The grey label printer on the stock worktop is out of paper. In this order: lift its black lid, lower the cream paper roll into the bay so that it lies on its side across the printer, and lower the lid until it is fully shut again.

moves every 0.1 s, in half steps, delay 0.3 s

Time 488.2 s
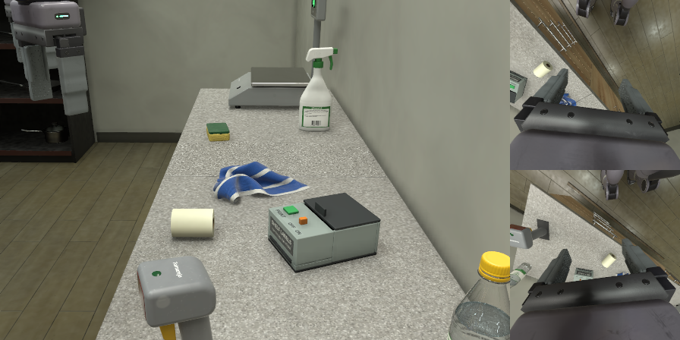C523 R434544409500600501429499570094e412515345 L398544479501600500428501569094e329507492

hold
R506502503500508498500e506502501
R517508508500518498500e518506502
R536516516503538494500e531510508
R557524525505560493500e527504513
R569528530509574491500e526500517
R575530533511580489500e524498521
R577532533513582490500e530504522
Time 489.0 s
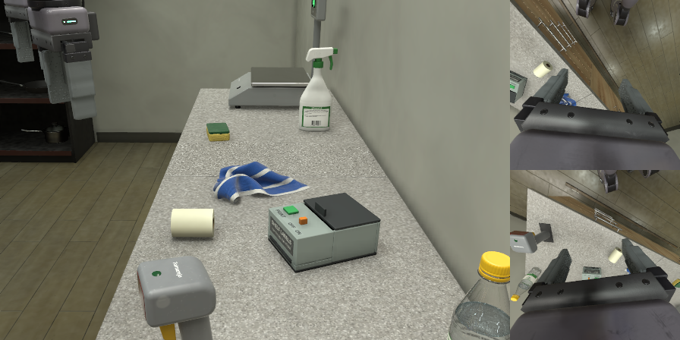C523 R441548413504600502451500587094e416516347 L398544479501600500428501569094e329507492

R576532535515582492500e538510523
R576532535517582492500e538512523
R576532535521580494500e534510522
R576530535523580495500e536514520
R574530535525580495500e531510524
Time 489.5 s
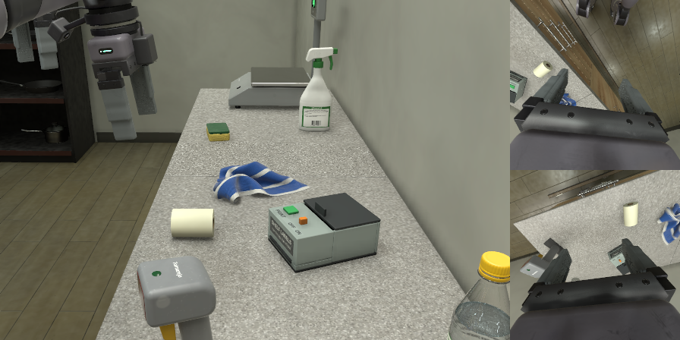C523 R462556422515599507524490597094e425518353 L398544479501600500428501569094e329507492

R576532535527580495500e527506527
R577530533527580497500e527508529
R577530533527580497500e530510534
R576530535527578497500e530512536
R576530535529580497500e530514538
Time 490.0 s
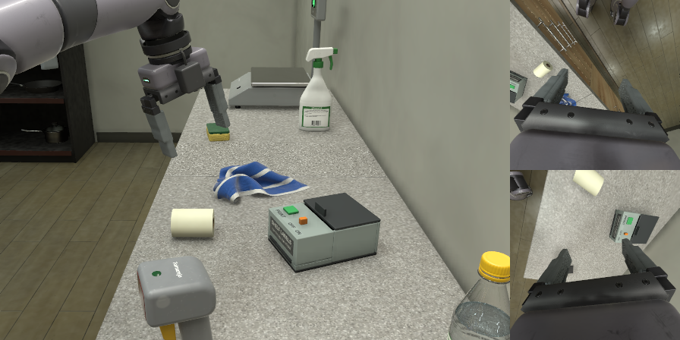C523 R482565431526596513582471550094e433520361 L398544479501600500428501569094e329507492

R577530533530580498500e530516540
R577530533532576498500e530518540
R576530535536576498500e531522540
R576530537538576501500e531526542
R574530535540574501500e531530542
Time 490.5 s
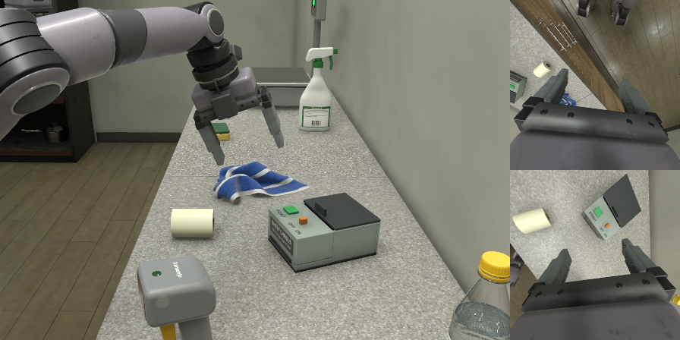C523 R503573440537592515591467475094e442524372 L398544479501600500428501569094e329507492

R573530533540572501500e525528545
R573528533542568501500
R559522529536556500500
R540514519524538501500
R521506511514520500500
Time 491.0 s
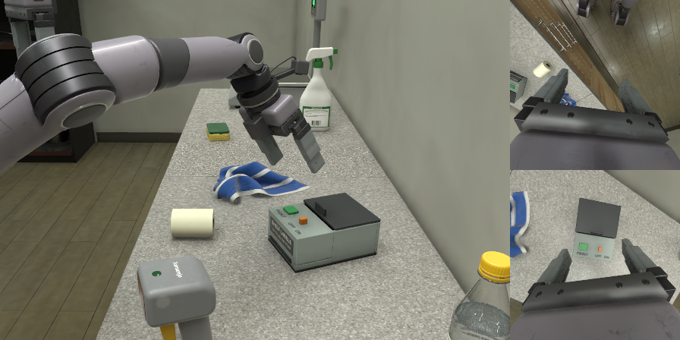C523 R523582449548586518552489415094e449531384 L398544479501600500428501569094e329507492

R507502505
hold
R500500500500500500500
R500500500500500500476
R500506500500500502500
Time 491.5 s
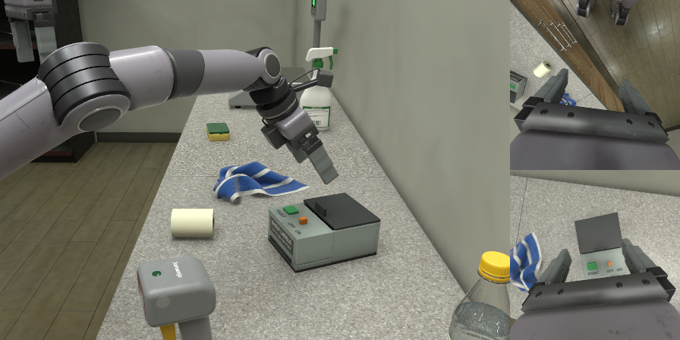C523 R529584451551584519536500407094e451533389 L398544479501600500428501569094e329507492

R500516498500500504460
R500536496497500506460
R503556492495498509460
R503568492495498511472
R503568492497498510500
R503558494499500506500
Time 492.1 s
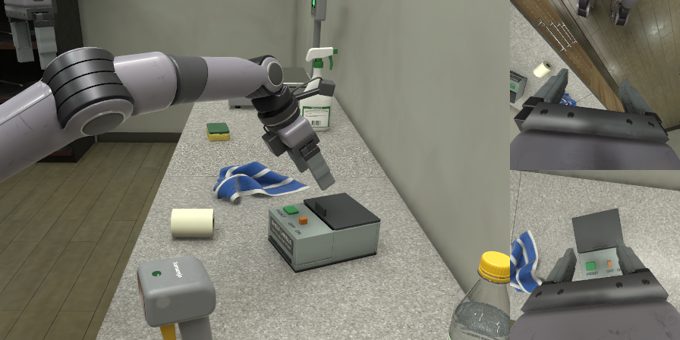C523 R529591450547586518536500407054e452536390 L398544479501600500428501569094e329507492

R504544498500500504500
R504530500
R502518502
R500508500
R500508500
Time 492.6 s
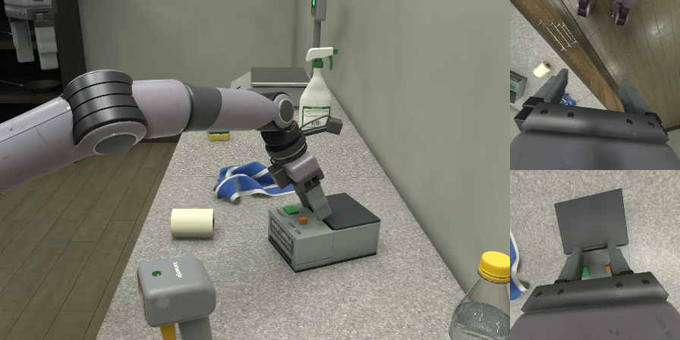C523 R530605449542589517537500407046e455542392 L398544479501600500428501569094e329507492

hold
hold
R500508500500500500483
hold
hold
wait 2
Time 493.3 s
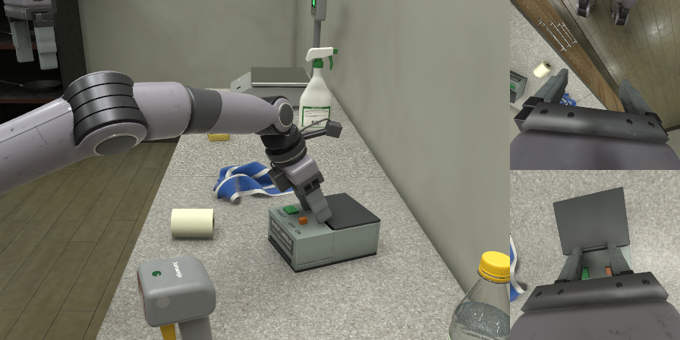C523 R530605449543589517537500407046e455542392 L398544479501600500428501569094e329507492

hold
R500508502500500500500
R500508502503500492500
R502506500506500485490
R502506500509500477500
R504506500509500473500e491482475
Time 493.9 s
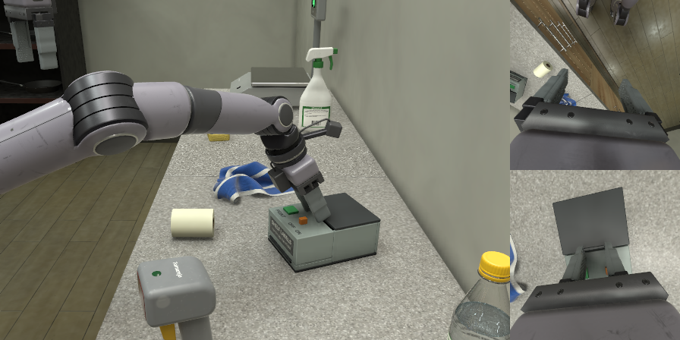C523 R530605449544588517536500407036e455541391 L398544479501600500428501569094e329507492

R504506500511500473500e495488477
R504506500509500475510e496492481
R504506502506500485508
hold
R504508500
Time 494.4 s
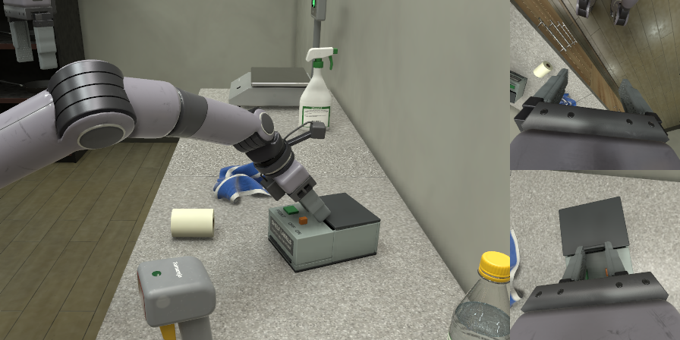C523 R530605449561575524537500407036e453537385 L397543479501600500428501569094e329507492

R504506498
R504498498
R504490498500500502500
R508480501497500510500
R509478505492500519500
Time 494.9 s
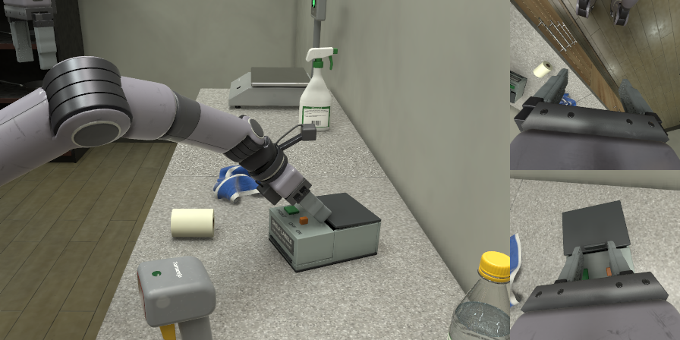C523 R530605450564572525537500407045e453537384 L398544479501600500428501569094e329507492

R515488508489500523500
R517498510491498521500
R509504505496498514500
hold
R500500500
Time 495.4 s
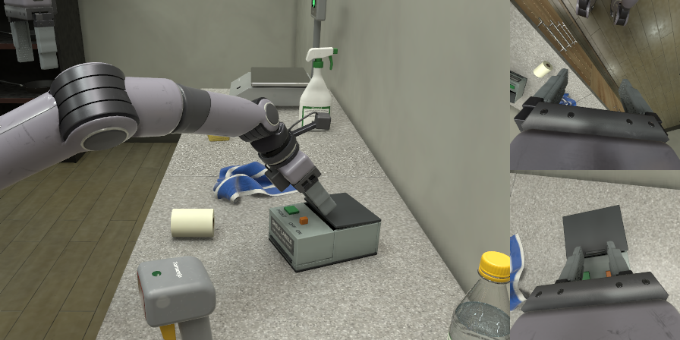C523 R533601451554582521536500407044e455541390 L398544479501600500428501569094e329507492

hold
hold
hold
R500500500500500500489
hold
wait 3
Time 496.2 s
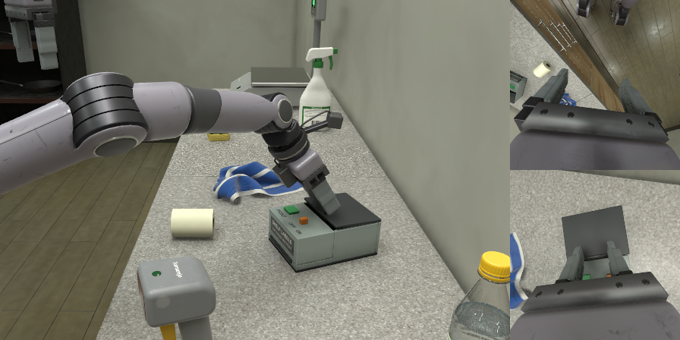C523 R534601451551584521537500407044e455542390 L398544479501600500428501569094e329507492

hold
R500498500500500500497
R500494500
R502488500500500498500
R506476503500500496500
R510468503503500494500
R513464506503500492500
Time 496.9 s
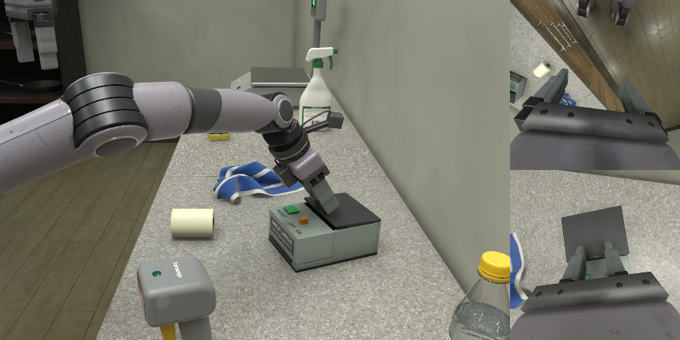C523 R534601451551584520537500407036e455542390 L398544479501600500428501569094e329507492

R517466506503500490500
R521466509505500489500
R523468509505500489500
R527470509506500487506
R529472511506500487500
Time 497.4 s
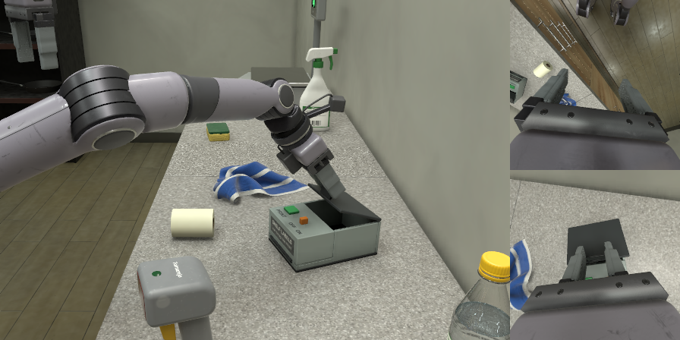C523 R537592452556580522537500407036e454540392 L398544479501600500428501569094e329507492

R531474512506500485500
R533478512506500483500
R533482512508500483500
R535484512508500483500
R537488514506500481500
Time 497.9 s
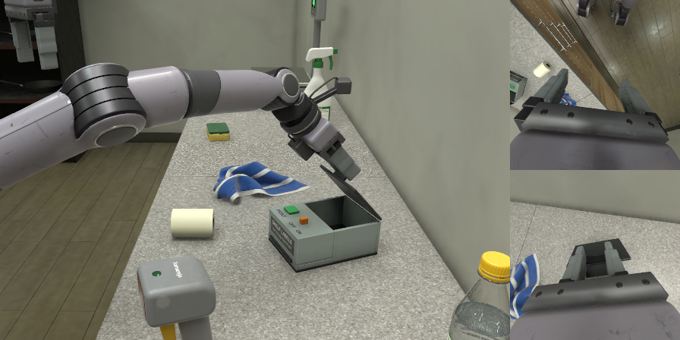C523 R545585455566571526537500407036e454540395 L398544479501600500428501569094e329507492

R537492514509500479500
R535494514508500481500
R531496512506500483500
R525496509506500487500
R515496506505500491512
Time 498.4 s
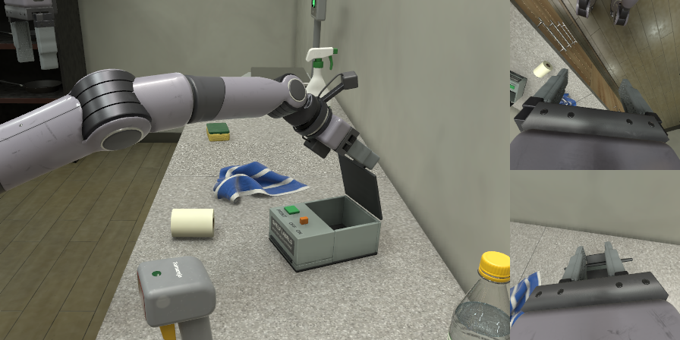C523 R554581459577556530537500407036e455544399 L398544479501600500428501569094e329507492

hold
hold
hold
hold
hold
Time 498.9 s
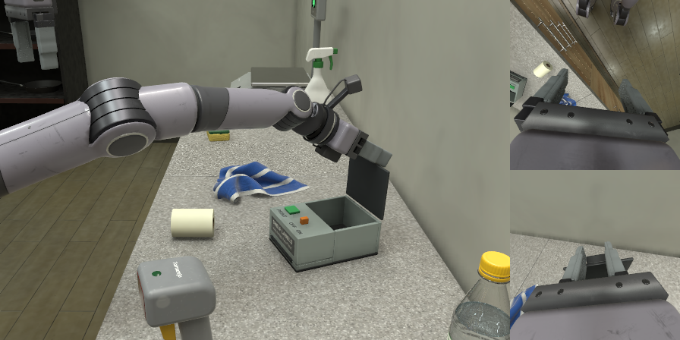C523 R559581461581549532537500407046e455546402 L398544479501600500428501569094e329507492

hold
R500500498500500500503
R491494495498500500500
R477486491496498502510
R455476487494492503500e490460450
R434478482491486507510e489460424
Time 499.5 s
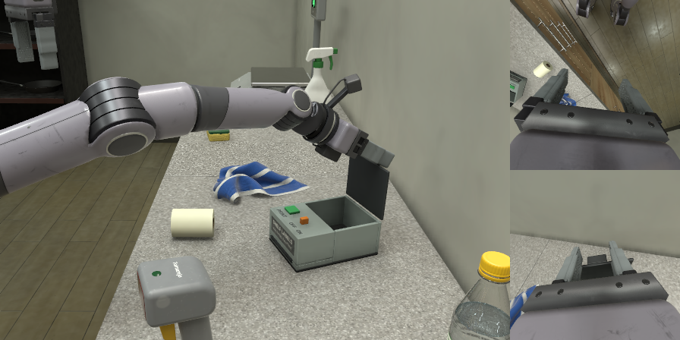C523 R559581460581548532537500407051e455545401 L398544479501600500428501569094e329507492

R413498488487476510500e488466418
R398520494480468514511e489478424
R391538499476462515500
R387544501476456517510
R385544500478454517500
